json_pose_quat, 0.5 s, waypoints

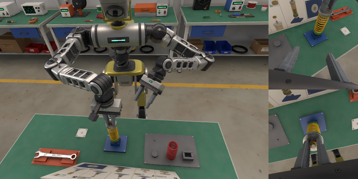R 516 -22 194, 0 0 -100, -12 -99 0, 16. L 410 114 193, 51 -52 -69, -72 -70 0, 62. Base. Camera 917 106 740, -74 -3 -67, 0 100 -5
{"right": {"position": [0.516, -0.022, 0.194], "rotation": [0.001, -0.998, 0.061, 0.002], "gripper": 0.016}, "left": {"position": [0.410, 0.114, 0.193], "rotation": [0.155, 0.846, -0.357, 0.365], "gripper": 0.062}, "base": [0.000, 0.000, 0.000]}

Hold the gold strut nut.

{"right": {"position": [0.515, -0.022, 0.194], "rotation": [-0.002, -0.813, 0.582, 0.002], "gripper": 0.000}, "left": {"position": [0.409, 0.114, 0.194], "rotation": [0.155, 0.846, -0.356, 0.364]}}
